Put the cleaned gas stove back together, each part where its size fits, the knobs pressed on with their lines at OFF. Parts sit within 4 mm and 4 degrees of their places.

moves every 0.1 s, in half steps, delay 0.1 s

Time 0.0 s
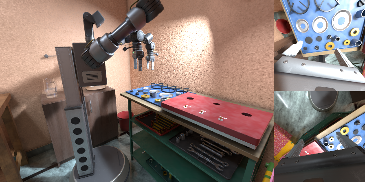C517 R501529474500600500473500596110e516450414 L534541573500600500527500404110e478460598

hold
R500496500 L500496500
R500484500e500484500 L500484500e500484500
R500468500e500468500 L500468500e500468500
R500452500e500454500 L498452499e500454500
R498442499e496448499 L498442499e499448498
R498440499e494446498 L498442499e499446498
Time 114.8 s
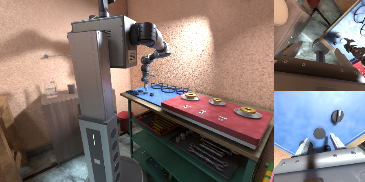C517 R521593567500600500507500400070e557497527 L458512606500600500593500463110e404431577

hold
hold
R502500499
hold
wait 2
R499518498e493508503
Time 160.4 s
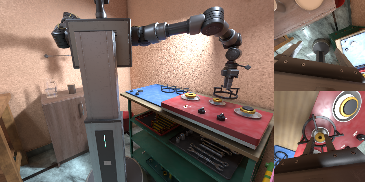C517 R648560441499600501482501402034e594464424 L398512597500600500600500502110e359431550

R536498355498492498500
R529514381
R521532417
R514542457
R507538484
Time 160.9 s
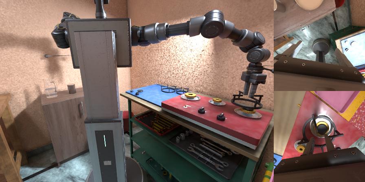C517 R655563414500600500487500401034e596469426 L398511597500600500600500502110e359431550

R500526498
R498512500500500500500
R498502500
hold
hold
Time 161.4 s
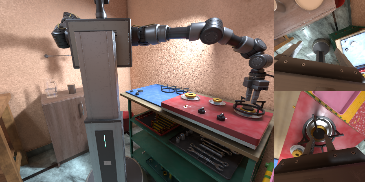C517 R656569412500600500487500401034e597475429 L398512597500600500600500502110e359431550

hold
R500508500
R500516500
R500520502
R500518502
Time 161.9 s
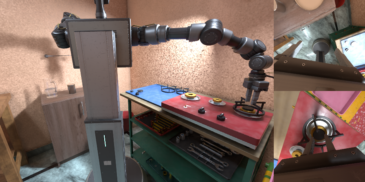C517 R656571412500600500487500401034e597478429 L398512597500600500600500502110e359431550

R500520500
R500520500
R500514500
hold
hold
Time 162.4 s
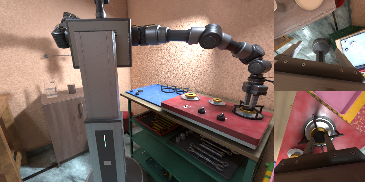C517 R656576412500600500487500401034e598481431 L398512597500600500600500502110e359431550

hold
R498496500500500500490
R498496500500500500490
R498496500500500500490
R498498500500500500490
hold
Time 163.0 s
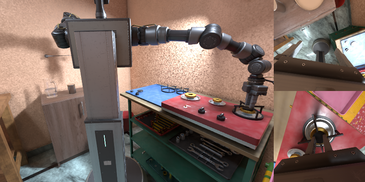C517 R656576412500600500487500401024e598481431 L398512597500600500600500502110e359431550

hold
hold
hold
R496488502
R494466506
R479456519
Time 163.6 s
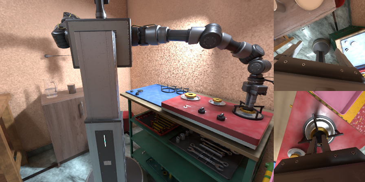C517 R656575412500600500487500401017e598481431 L398512597500600500600500502110e359431550

R456460542e466442441
R429474567500500502500
R410486591
R398498604500500500505
R392504612
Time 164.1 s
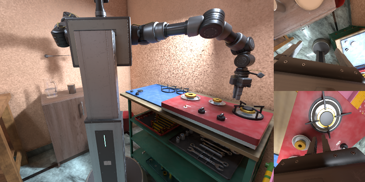C517 R640568428500600499487499401017e588468414 L398512597500600500600500502110e359431550

R390508612502502500510
R387512614
R388512612502504502504
R388514612e511526514
R390512612500502502505e525526529
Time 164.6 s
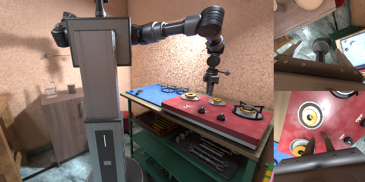C517 R614570454501600500485500401031e585469411 L398512597500600500600500502110e359431550

R388514612500502502500e536528545
R390510612502502502505e546522564
R390514610e557526584
R390510610502502502504e562524611
R390510612500502502500e568522645
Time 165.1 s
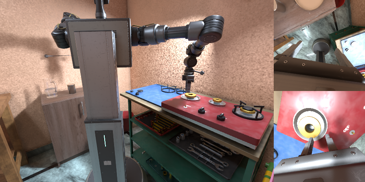C517 R591572478501600500484500401045e593474421 L398512597500600500600500502110e359431550

R390512610500504502505e565518673
R392516610e552516702
R390518610500504502504
R392516610
R390516608
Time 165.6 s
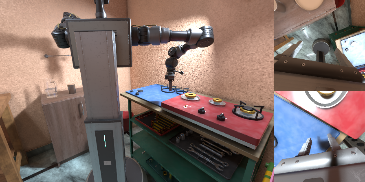C517 R563576506500600500482500402054e607479475 L398512597500600500600500502110e359431550

R390516610500502500500
R390516608
R390516610500502500500
R390516610e399512670
R392516608502502502500e394506644
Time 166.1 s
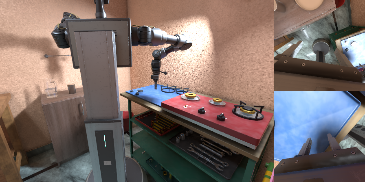C517 R537580532501600499480500402054e590483525 L398512598500600500600500502110e359431550

R392516608502502502500
R392516608
R390516608500502500500
R392516608
R392516610
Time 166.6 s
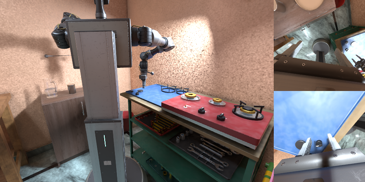C517 R514584555500600500479500402054e569485547 L398512597500600500600500502110e359431550

R392516608e380510561
R394518604e380512551
R400520600e378512543
R421526581
R450530554
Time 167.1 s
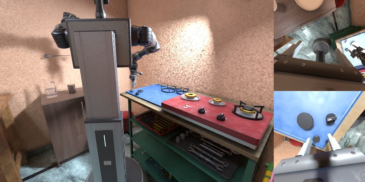C517 R487589581500600499479499402054e536488563 L397512598500600500600500502110e359431550

R479528525
R496520508
R500508502
hold
hold
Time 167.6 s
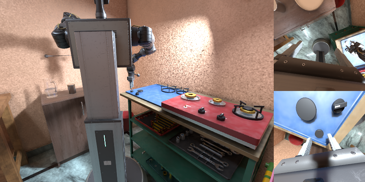C517 R484593585500600500479500402054e531491563 L398512597500600500600500502110e359431550

hold
R500518500
R502534500500502500500
R502546498
R502540500
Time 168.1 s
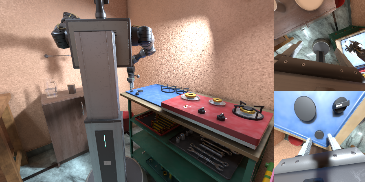C517 R484598585500600500478500402054e530495563 L398512597500600500600500502110e359431550

R500534500
R500524500502500500471
hold
R500506500
hold
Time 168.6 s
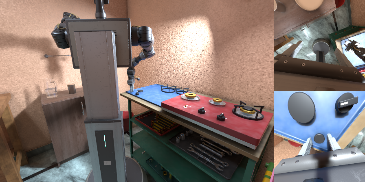C517 R484603585500600500478500402046e529499562 L398512597500600500600500502110e359431550

R500500500
hold
hold
hold
hold
R502478498
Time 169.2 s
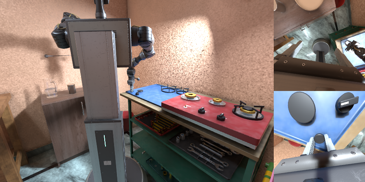C517 R484603585500600500478500402034e529499562 L398512597500600500600500502110e359431550

R508456492
R529440475e548454500
R554442450e574454491
R583452427498500500500e605458476
R602462412e618470463
